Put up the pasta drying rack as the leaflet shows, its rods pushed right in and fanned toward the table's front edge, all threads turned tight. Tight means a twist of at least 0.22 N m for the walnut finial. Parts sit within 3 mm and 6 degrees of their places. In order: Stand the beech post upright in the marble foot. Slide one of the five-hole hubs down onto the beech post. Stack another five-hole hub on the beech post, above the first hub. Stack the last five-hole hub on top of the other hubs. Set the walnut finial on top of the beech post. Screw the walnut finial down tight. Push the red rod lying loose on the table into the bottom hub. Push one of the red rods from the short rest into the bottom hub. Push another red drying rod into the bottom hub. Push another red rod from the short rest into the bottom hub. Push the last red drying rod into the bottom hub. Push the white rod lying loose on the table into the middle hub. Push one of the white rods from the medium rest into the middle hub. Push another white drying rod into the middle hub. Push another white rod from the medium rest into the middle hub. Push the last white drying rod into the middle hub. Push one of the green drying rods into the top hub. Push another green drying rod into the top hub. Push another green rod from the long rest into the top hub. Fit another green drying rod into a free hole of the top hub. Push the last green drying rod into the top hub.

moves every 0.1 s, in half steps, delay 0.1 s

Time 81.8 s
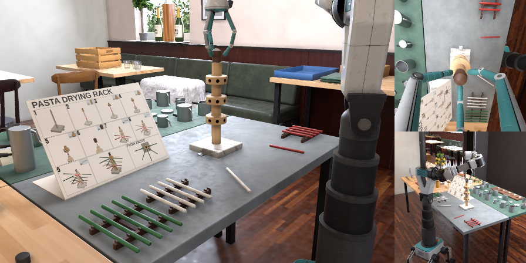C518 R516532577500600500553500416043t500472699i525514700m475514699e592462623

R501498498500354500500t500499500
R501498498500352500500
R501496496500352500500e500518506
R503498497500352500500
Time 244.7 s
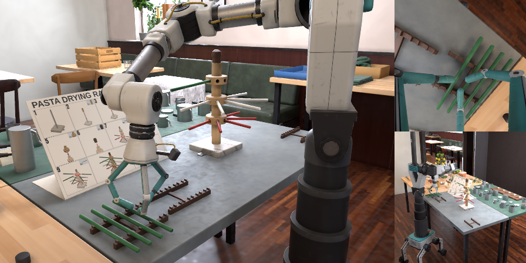C518 R460621445492599490435487425025t500481667i516509668m484510667e490506526

R502528499t500502500i498499500m502498500
R502526499t500504500i496497500m504497500
R502520499t500504500i496497500m504497500
Rt500504500i496497500m504498500
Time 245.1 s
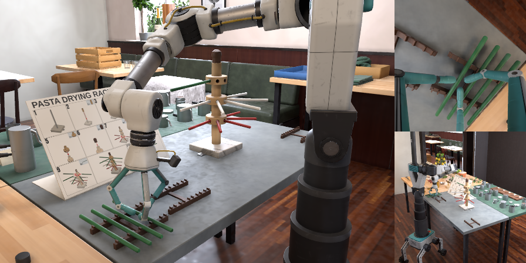C518 R460625445492599491435488425018t500484667i514508668m487508667e490508525

R501504498t500504500i495498500m504498500
Rt500501500i495498500m504498500
Rt500499500i495497500m504497500
Ri496497500m504497500
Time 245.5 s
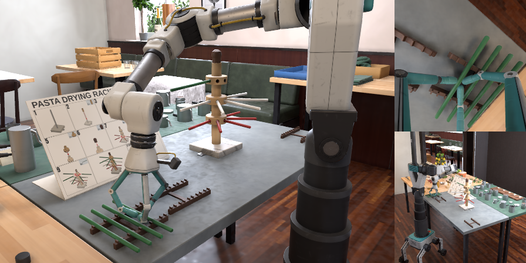C518 R460626445492599490435487425010t500485667i508505668m492505668e490509525

Ri496497500m501499500
Ri496497500m499500500
Rt500503498i497497497m503498497
Rt500507496i495496494m507495495
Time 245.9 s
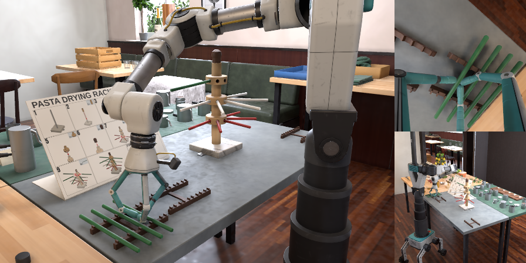C518 R460626445492599490435487425007t500484667i505504668m493505667e490509525

R502498499502502501500t500509495i493494493m510494494
R502492499m508495496
R503482497
R506462502i492494495
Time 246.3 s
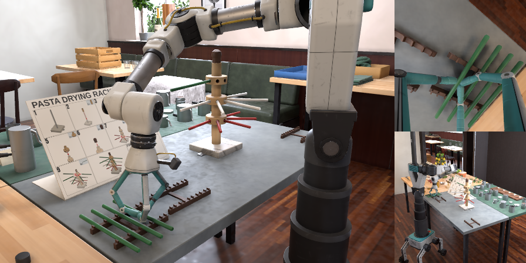C518 R460626445492599491434488426004t500486666i504504666m495504666e490509525

R509442511501504498500
R522428531499508496500
R540424559500516492500
R556424584501522490500e538440587
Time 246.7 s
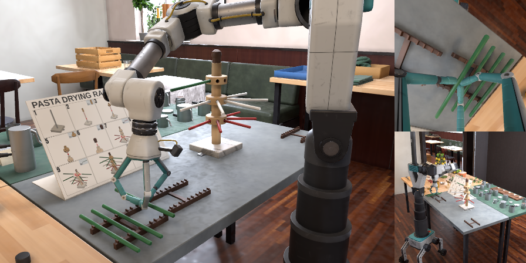C518 R462617448492599491432489427004t500486666i504504667m495504666e490504528

R567422604504528487500
R575420612504530487500
R578420615504532485500
R578420615504532485500
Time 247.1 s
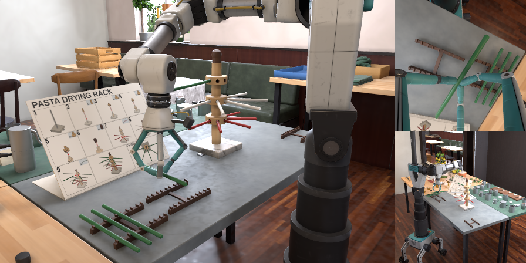C518 R473605465497600493421494439004t500486666i504504667m495504666e498494543

R578420615506532485500
R578420615506532485500
R578418615506532485500e611446593
R576418615506530485500
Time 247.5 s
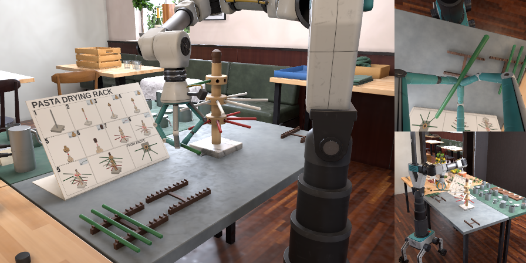C518 R486592485504600495411501454004t500486666i504504667m495504666e512486561

R576418615508530486500
R576418615508530486500
R578420615510532486500e642478571
R578420615510532486500e647484562
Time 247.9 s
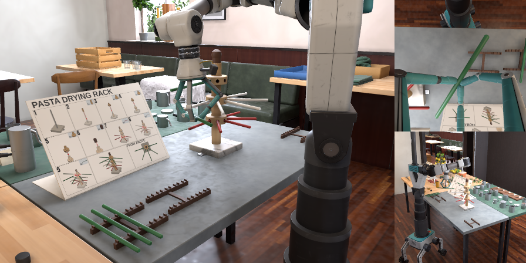C518 R499579504510599497405509470004t500486666i504504667m495504666e533478575

R576420615510532486500e648492551
R571424609510530486500
R565432601510526488500
R553452587509520490500
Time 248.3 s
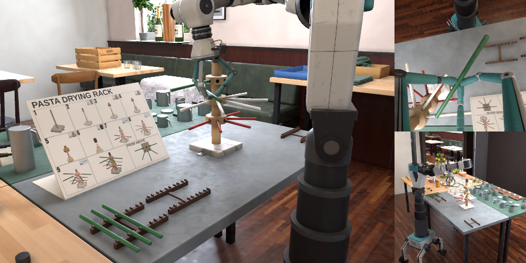C518 R511566523516599499402516488004t500486666i504504667m495504666e557477585

R535476574507514491500
R519494557
R508502538503504497500
R503504519
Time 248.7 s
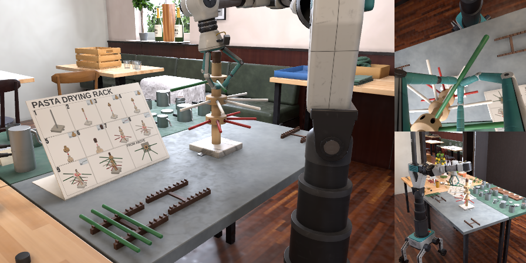C518 R518562535520598500402520496004t500486666i504504667m495504666e572480588

hold
R500500500
hold
hold
hold
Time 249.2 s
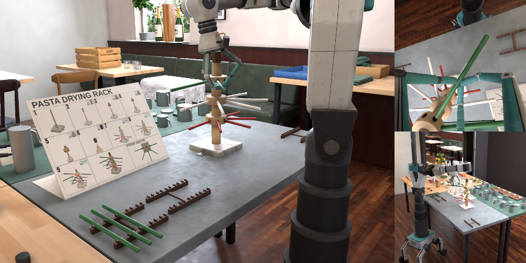C518 R518563537521598501402521497004t500486666i504504667m495504666e574481588

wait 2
R502498499502500501500
R502500501
R503500503504500501500
R503500505
R502498507
hold
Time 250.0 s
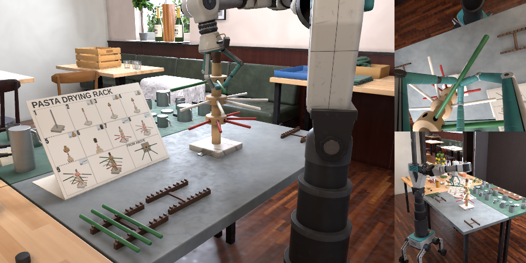C518 R518563538520598502402520497004t500486666i504504667m495504666e574482588

R501498504
R501498504
R501498504
R500498506
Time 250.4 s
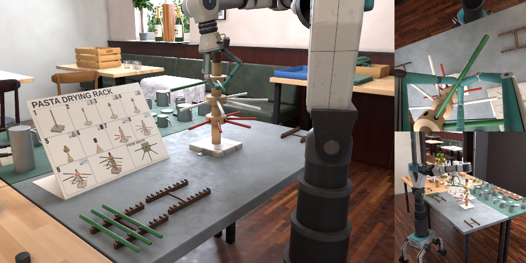C518 R518563540520598503402520497004t500486666i504504667m495504666e575482588

R502498509
R501498511
R501498513
R501496513
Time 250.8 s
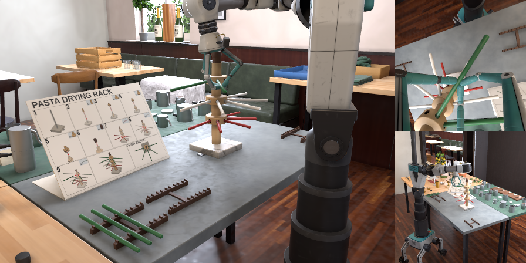C518 R518563541520598503402520497004t500486666i504504667m495504666e576483588

R501496513
R501496513
R501498511
R501498511
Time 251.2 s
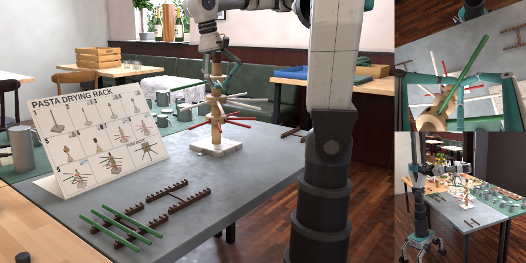C518 R518563544520598502402520497004t500486666i504504667m495504666e578483589

R500498508
hold
hold
hold
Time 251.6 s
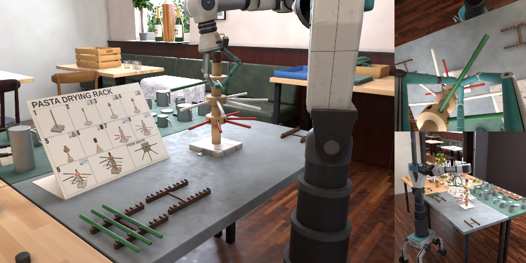C518 R518563546520598502402520497004t500486666i504504667m495504666e579484589

Rt500504499i496497498m504497498
R501496498t500499500i499500500m501500500
R501494498i501500500m499500500
R501492498t500499499i501501499m498501499
R499482496t500499499i502501499e506494500
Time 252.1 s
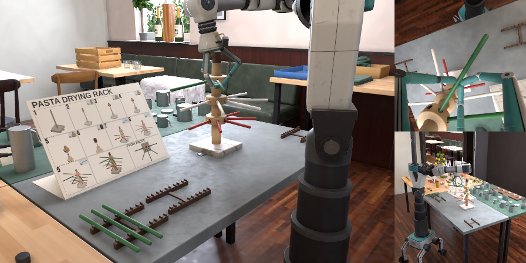C518 R517563546520598503402520497007t500484667i505504667m495504667e579484589

R496472491t500498500i502501500m497501500e501488498
R486464475500502500500t500494501i509505501m491505501
R476466458t500496501i509504501
R461490433502504501500t500499501m494503501
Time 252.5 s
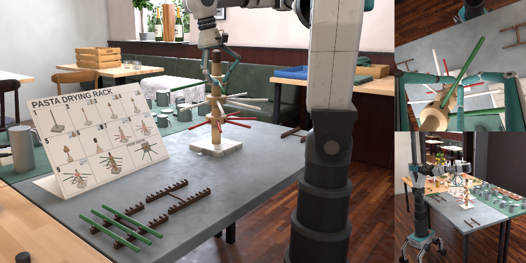C518 R517560545520598503402520497015t500481667i509506667m490506666e578482588

R448520411501504502500t500502501i503501500
R437550389503506503500t500502500e371470472
R427564374503506505500m499500500e350472458
R423572366503508505500e339480445
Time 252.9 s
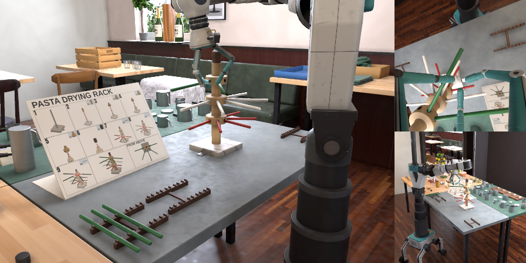C518 R507562530520598504402520500024t500481668i516510668m484509667e555474584

R422574362502508507500e338496432
R422576362502508507500e341510421
R422576362502506507500e347522410
R420576362502506507500e355532402
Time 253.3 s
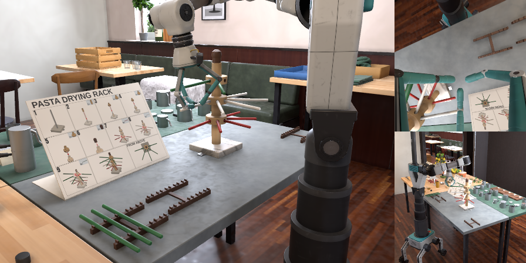C518 R496573511518598505402518504025t500481667i516510668m484509667e533473574

R422576362502508507500e367536395
R422576362502508509500e378542385
R422576362502508509500
R420574362502508509500
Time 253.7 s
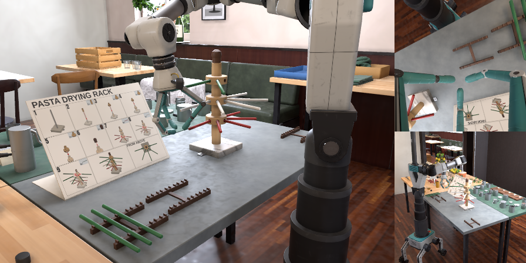C518 R483586489516599507402515509025t500481667i516510668m484509667e509478556

R420574362
R422574362502506507500
R422576362502508507500e436566364
R422576362502508507500e448568359
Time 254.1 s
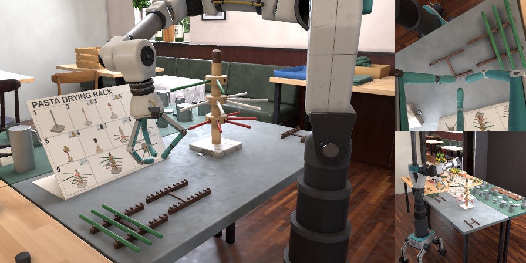C518 R469599467513599508402512513025t500481667i516510668m484509667e493488534

R422574364502508509500e458570351
R426572369502506509500
R430566379502506509500
R442556401
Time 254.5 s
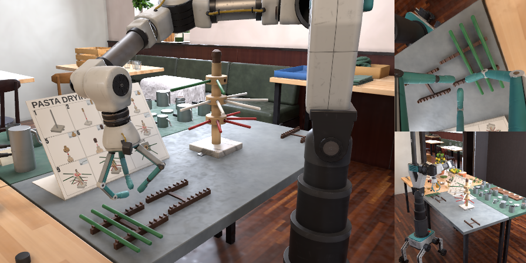C518 R456611445511599509402509517025t500481667i516510668m484509667e485500510

R455542423501504504500
R472526453
R483514472501502504500
R493506488
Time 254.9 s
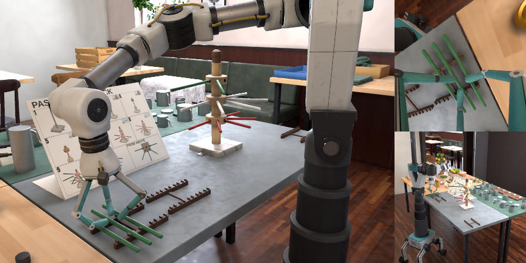C518 R448619431510599509402508520025t500481667i516510668m484509667e484509492

hold
hold
hold
hold
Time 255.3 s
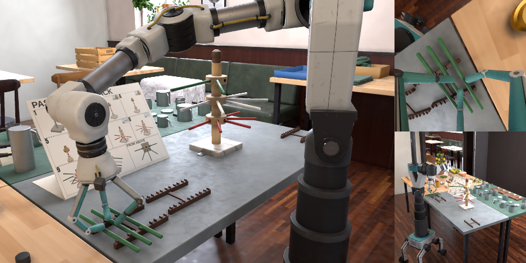C518 R447620429508599510402506520025t500481667i516510668m484509667e485510490

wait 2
R501506498
R500514500
R502524501
R502528501t500503500i498498500m502499500
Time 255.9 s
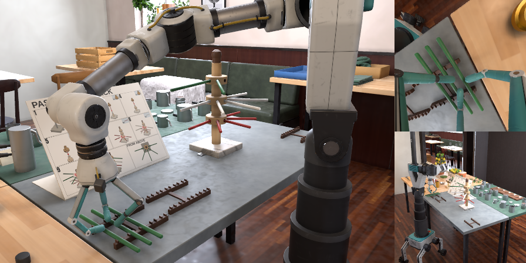C518 R446622430508599510402506520025t500481667i516510668m484509667e485511490

R502526501t500505500i496497500m504498500
R502518499t500505500i496498500m504498500
R502510499t500505500i495498500m504498500
Rt500505500i496498500m504497500
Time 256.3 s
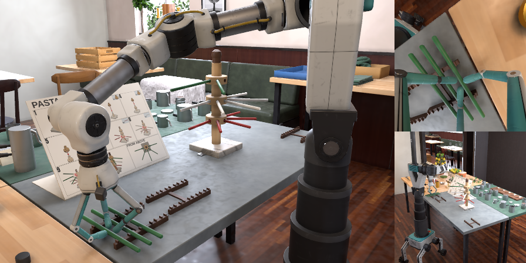C518 R446626430508599509402506520015t500486667i513507667m487507667e485514489

Rt500505500i501500500m504497500
R500500500t500505500i501500500m504498500
R500500500t500505500m505498500
Rt500505500m504498500
